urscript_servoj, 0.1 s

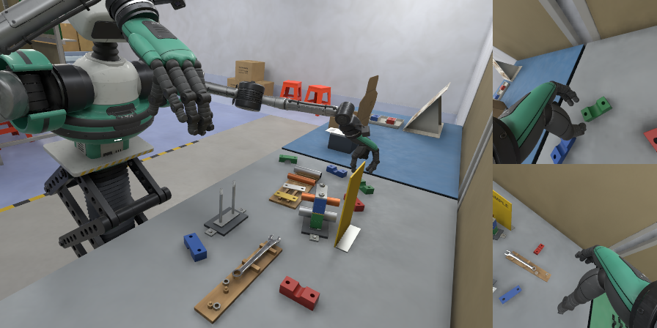R joints 113 46 -64 100 -107 99 -132, 557 -175 359, 0 0 -100, 100 0 0, 96, tips 15 -12 123, 21 106 124, 4 106 125, -13 107 122, -28 104 102. L joints 88 39 -63 32 44 -62 44, 712 527 66, -1 0 -100, -68 -73 1, 46, tips 15 -16 124, 24 -77 125, 6 -77 125, -10 -40 66, -22 -39 60. Torso joints 173. Base. Camera 889 -473 483, -51 76 -42, 81 58 6
servoj([1.9780, 0.8045, -1.1181, 1.7389, -1.8607, 1.7291, -2.3017]) # right
rq_move(0) # right
set_thumb([0.015, -0.012, 0.123]) # right
set_index([0.021, 0.106, 0.124]) # right
set_middle([0.004, 0.106, 0.125]) # right
set_ring([-0.013, 0.107, 0.122]) # right
set_little([-0.028, 0.104, 0.102]) # right
servoj([1.5345, 0.6732, -1.0914, 0.5635, 0.7643, -1.0859, 0.7728]) # left
rq_move(133) # left
set_thumb([0.015, -0.016, 0.124]) # left
set_index([0.024, -0.077, 0.125]) # left
set_middle([0.006, -0.077, 0.125]) # left
set_ring([-0.010, -0.040, 0.066]) # left
set_little([-0.022, -0.039, 0.060]) # left
set_torso([0.173])
set_base([0.000, 0.000, 0.0000])

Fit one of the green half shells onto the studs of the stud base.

servoj([1.9777, 0.8048, -1.1177, 1.7389, -1.8599, 1.7291, -2.3017]) # right
servoj([1.5415, 0.6414, -1.0935, 0.5026, 0.7538, -1.0584, 0.7666]) # left
set_thumb([0.015, -0.016, 0.125]) # left
set_little([-0.021, -0.039, 0.059]) # left
set_base([0.000, 0.000, -0.0005])
